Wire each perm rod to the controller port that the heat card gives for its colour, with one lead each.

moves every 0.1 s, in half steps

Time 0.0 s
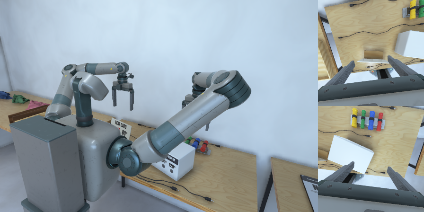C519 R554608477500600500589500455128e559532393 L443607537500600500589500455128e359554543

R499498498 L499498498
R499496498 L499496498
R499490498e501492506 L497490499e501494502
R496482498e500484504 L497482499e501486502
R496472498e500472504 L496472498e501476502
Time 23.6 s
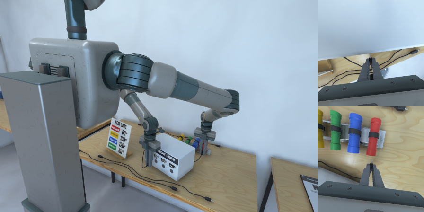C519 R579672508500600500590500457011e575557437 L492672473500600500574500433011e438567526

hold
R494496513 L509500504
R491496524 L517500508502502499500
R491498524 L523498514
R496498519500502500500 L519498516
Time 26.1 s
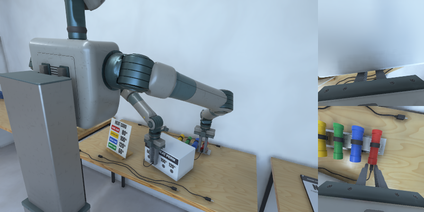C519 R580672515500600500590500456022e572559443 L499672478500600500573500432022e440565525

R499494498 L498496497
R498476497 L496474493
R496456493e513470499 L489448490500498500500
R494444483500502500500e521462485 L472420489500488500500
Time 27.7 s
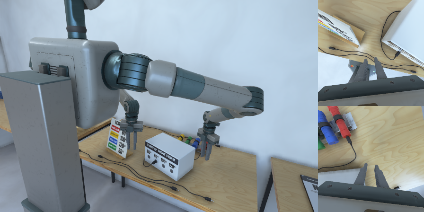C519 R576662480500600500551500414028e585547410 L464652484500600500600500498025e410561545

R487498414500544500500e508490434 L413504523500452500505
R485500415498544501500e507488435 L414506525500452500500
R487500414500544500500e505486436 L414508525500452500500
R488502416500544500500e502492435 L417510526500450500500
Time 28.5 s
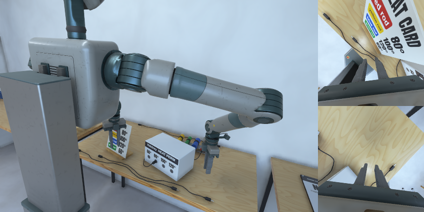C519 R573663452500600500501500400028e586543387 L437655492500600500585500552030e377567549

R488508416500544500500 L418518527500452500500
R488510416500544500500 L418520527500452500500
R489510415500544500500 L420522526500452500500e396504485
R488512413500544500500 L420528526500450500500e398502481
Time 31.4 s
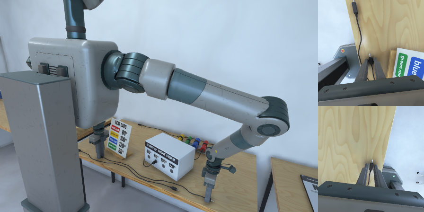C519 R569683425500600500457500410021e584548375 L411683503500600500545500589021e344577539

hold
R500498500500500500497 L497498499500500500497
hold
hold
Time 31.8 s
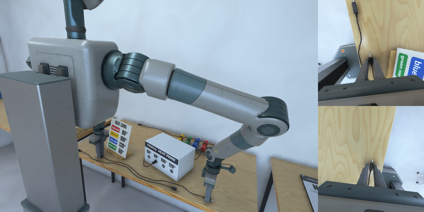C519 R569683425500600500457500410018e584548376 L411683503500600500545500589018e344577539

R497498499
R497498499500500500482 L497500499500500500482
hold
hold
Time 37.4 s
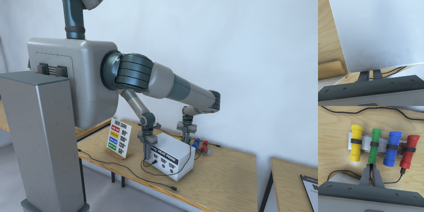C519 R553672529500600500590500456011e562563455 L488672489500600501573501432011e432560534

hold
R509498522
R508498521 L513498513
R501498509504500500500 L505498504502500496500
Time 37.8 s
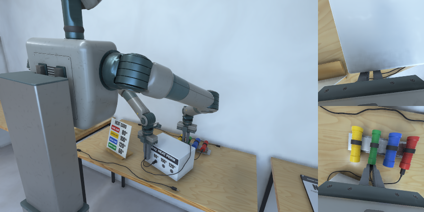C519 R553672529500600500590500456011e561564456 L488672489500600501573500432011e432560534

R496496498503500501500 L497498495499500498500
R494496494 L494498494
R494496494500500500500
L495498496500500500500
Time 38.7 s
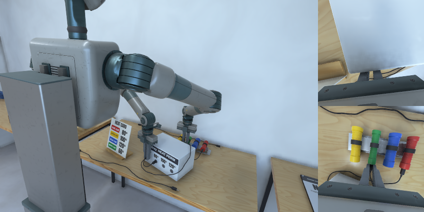C519 R553672529500600500590500456013e563563455 L488672489500600501573500432019e432560534

R495496496
hold
R497488499 L496486498
R496468498 L492464495
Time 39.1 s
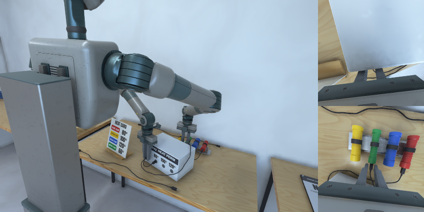C519 R553672529500600500590500456022e563563455 L488672488500600500573500432022e432560534

R497446492 L482434490500496500500
R497432480500504500500 L465408486500488500500
R498426463501510502500 L445406487500478500500
R498422444501522502500 L422422496500468500500
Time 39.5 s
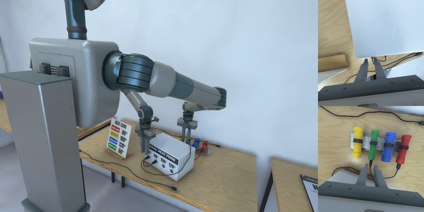C519 R553663526500600500589500454022e568557451 L484659487501600501577500436022e430552539

R501422429501530502500 L407446506500460500500
R498424421502538503500 L398466514500454500500
R500430417502540503503 L394480519498452501503
R498436414500542504500e544460419 L394488519498452501500e407506536
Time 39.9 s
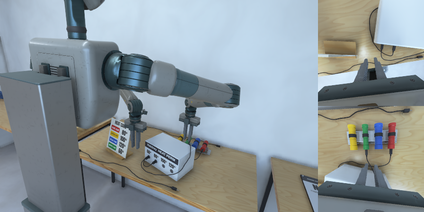C519 R553650514499600502579502438025e577550438 L468652488501600501590500457025e417550546

R497440412500542504500 L393494522498452501500
R495446409502542503500 L393496522501452502500
R493456405502542503500 L393500524501454502500
R491464402502542503500 L393500524501454502500
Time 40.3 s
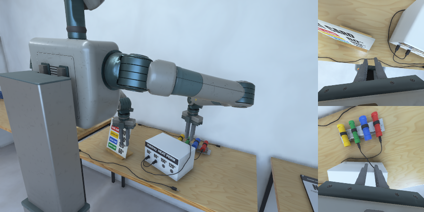C519 R553641500498600504561504421025e584544423 L451651492500600501598500483025e400552551

R489476399502542503503 L393502524500454500504
R485484396501542502500 L393504524500452500500e375512512
R482492396501542502500 L394506526500452500500e372508506
R481498397501542502500 L394508526500452500500e372506499
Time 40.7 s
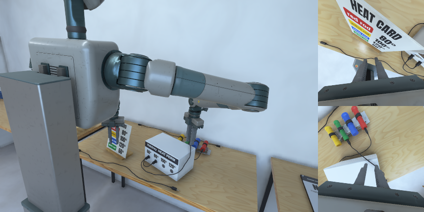C519 R551638483498600506541506409028e587542406 L434652497500600501600500510029e379555554

R481502397504542502500 L395510528500452500500
R481506397504542502500 L395512528500454500500
R479510398503540501500 L396514529500454500500
R474516401503540501500 L396516529500454500500
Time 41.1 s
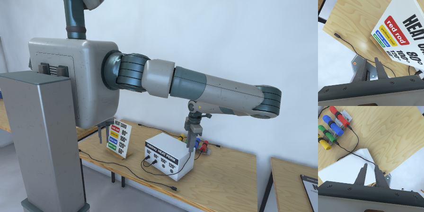C519 R548639466498600509517509402028e587541390 L417654501500600500593500536029e356556552

R469522404503542501500 L396518529500452500500e369488468
R466532408503542501500 L397518531501452502500
R462542416503542501500 L397520531501452502500
R455552424504542500500 L400522532500454500500
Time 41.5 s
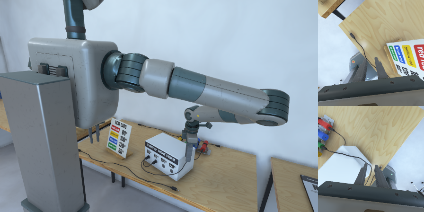C519 R543644451501599510494510401028e586543379 L400657506500600500580500560029e334554546

R449562437504542500500e491534494 L400524532500454500500
R445570449503542498500 L400524532500454500500
R442576463503540498500 L398524533500454500500
R441582469502538499500 L396528534500454500500e407470442
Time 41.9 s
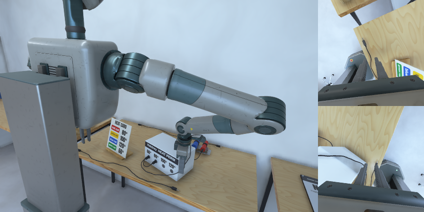C519 R536654442504599512473512404028e584550379 L386661511500600500564500577029e315550536

R448582473503532501500 L403536530500460500500
R458576479503522501500 L419548525500470500500e446496456
R473566486 L444554516e468514468
R486552492 L469552507501492502500
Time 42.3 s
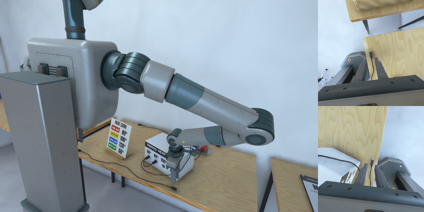C519 R527668438506599512457514411028e581561383 L370669517500600499545501589029e304548528

R494538499 L488540503
R499520498 L497524499
hold
hold
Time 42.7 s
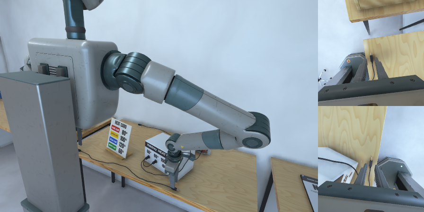C519 R527673438506599512457514411028e580564384 L368674517499600500544501590029e305551528

hold
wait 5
R502500499 L502498499
hold
hold
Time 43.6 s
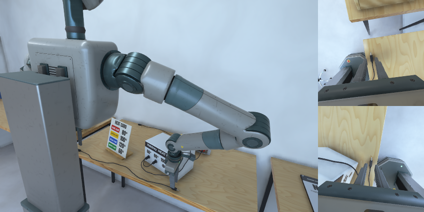C519 R527673438506599513457514411028e580564384 L368674517499600500544500590029e305551528

hold
R501514502500500500493 L504514500502502499492
R500526504 L507528500
R501538506 L507538500
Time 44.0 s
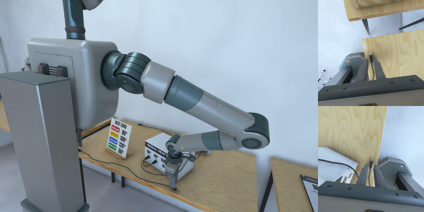C519 R527676439506599513457514411021e580565385 L369677517500600500545500589021e306553529

R501540506 L503538501
R502534503 L502534499499500498500
R501526502 L501526497
R500516500 L499516498
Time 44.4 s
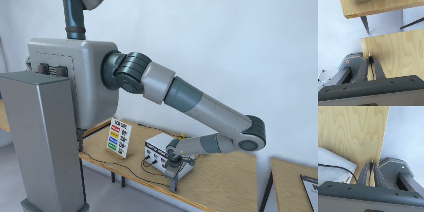C519 R528682440506599512457514411021e579568386 L369682517500600500545500589021e309556529

L499508498
hold
hold
hold
R501500497500498500497 L501498497500500500497
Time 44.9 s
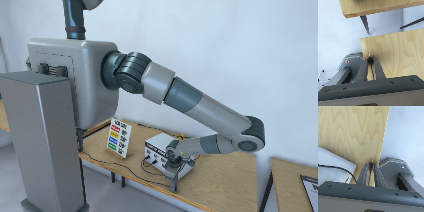C519 R528682440506599513457514411021e578569387 L369683517500600500545500589021e309557529

hold
R501500497500500500482 L501498497500500500480
hold
R500500500 L500500500
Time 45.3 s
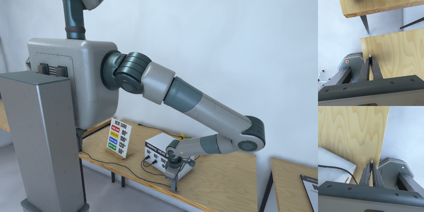C519 R528683440506599512457514411011e578569387 L369683517500600500545500589011e309557529

hold
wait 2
R498478497e507486503 L499476498
R499460494 L502452496
R508444495500496500500 L519436486500504500500
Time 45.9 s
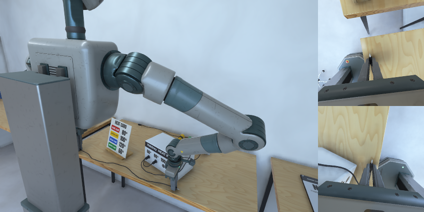C519 R528681440506599512457514411011e579567386 L370682517500600500545500589011e308555529

R523440500500492500500 L540434470503510501500e511486514
R547440508498482501500 L572444453503522501500
R567442517497472499500 L599456443503532498500
R578446527496464500500 L615468438503542498500
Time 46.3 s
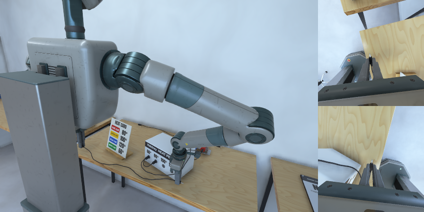C519 R534670441505599512465513407011e582558383 L379671511500600501553499585011e312556532

R579450536496460500500 L621476437503546498500e613556552
R574454543496458500500 L620480435503548498500e629556552
R571458550497458499500 L620482435502548496500e639554545
R566462558497458499500 L620482435502550496500e645550540
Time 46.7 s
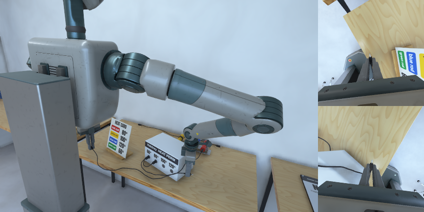C519 R545664446502599510484511402011e585548382 L397668503502600503571497570011e332565540

R567466562497458499500 L621482437502550496500e652546533
R563468567496458498500 L621484437504550495500e657540525
R560470571496458498500 L621484437503548493500e659534517
R558472575496458498500 L621486437501548494500
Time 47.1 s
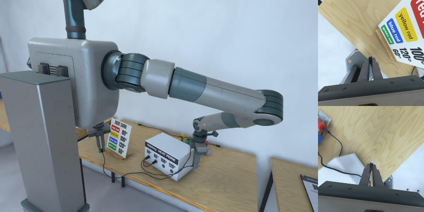C519 R558658458500600509511509401011e586544387 L420665491506600503590494544011e358573545

R556474576496458498500 L620486435501548494500
R553476578496456498500 L620488435501548494500
R550478580496456498500e502490572 L620488435501550494500
R549480583498456497500 L620490435500550493500
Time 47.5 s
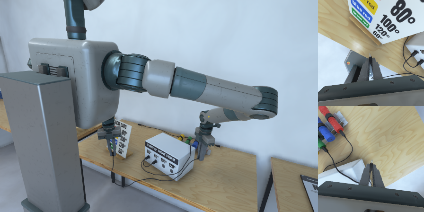C519 R567654471499600506535506407011e587543397 L440663480509600502598491517011e384576544

R546482585496458498500 L620492435500550493500e643490477
R542484587496458498500 L620494435497548492500e637484471
R539486589496458498500 L620496435497548492500e632482465
R533490590499458498500 L620498435497548492500
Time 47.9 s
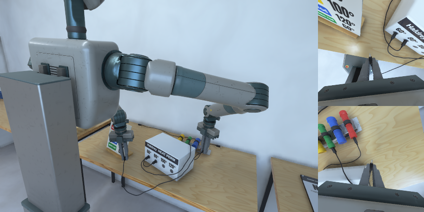C519 R575652485498600503557504418011e586542410 L460662470512599499599488489011e407575540

R524496591499458498500 L619500433497548492500
R507508590498456497500 L620500435497548492500
R489518589498456497500 L620502435497548492500
R467532579498456497500 L619506438496550493500
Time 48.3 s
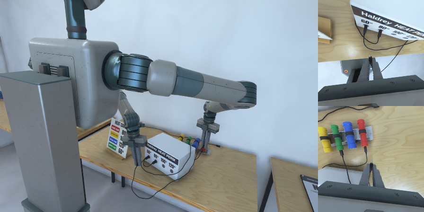C519 R578653499498600502573503432011e583545425 L478662461515599495593484466011e426572532

R451540568498458497500 L620508439496548493500
R437550558500464496500 L623514447497546495500
R436554552500470496500 L623520456497542495500e574502430
R446558538501480497500 L612528472497532495500e548524437
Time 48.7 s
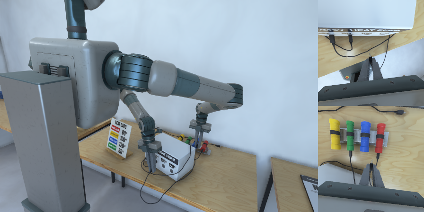C519 R570660510499600500587501450011e577550438 L498665451515598488580481442011e442569521

R464556525 L594532489497520495500e531536443
R480550510 L564534505500510496500
R490540504 L539530513501504497500
R496524500 L517520513
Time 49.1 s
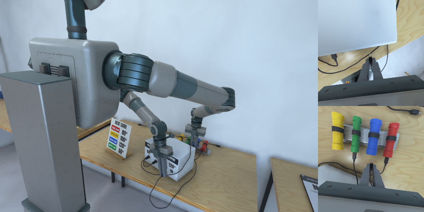C519 R565670515500600500590500456011e573556443 L514671450515598485571479433011e446574513

R496512498500500500500 L505510508
hold
hold
R497496499
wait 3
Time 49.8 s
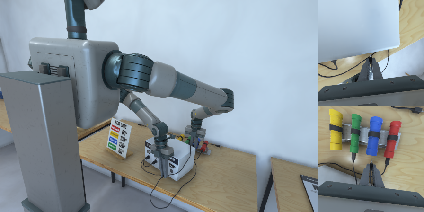C519 R565672515500600500590500456011e572557444 L515672451515598485571479433011e446575513

hold
R496496500 L496498500
hold
hold
R496496498
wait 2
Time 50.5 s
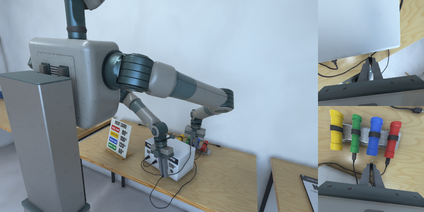C519 R565672515500600500590500456011e572557444 L515672451515598485571479433011e446575513

hold
R497496511 L508496502
R498496523 L519496507
R499496524 L525496513
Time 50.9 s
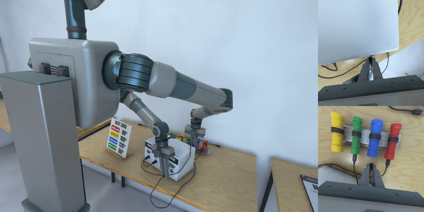C519 R564672517500600500590500456011e571557445 L517672452515598485572479433011e446574513

R502498518 L521496515
R504498514 L517496516
R505496516 L514496515
R507496522 L514498519502500499500
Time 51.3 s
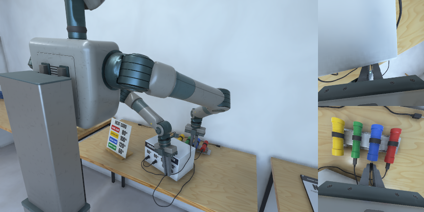C519 R566672519500600500590500456011e570558447 L520672454515598485572479433011e448574512

R510498527502500499500 L518498524503500498500
R514496534505500497500 L523498526
R514498534507500496500 L523500526504500495500
R511496529 L521500522
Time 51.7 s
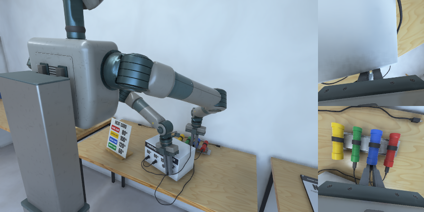C519 R567672522500600500590500456011e567559450 L522672457515598486571480433011e448573511

R509496522
hold
R507496519 L512498511
R503496508504500500500 L504498502501500497500
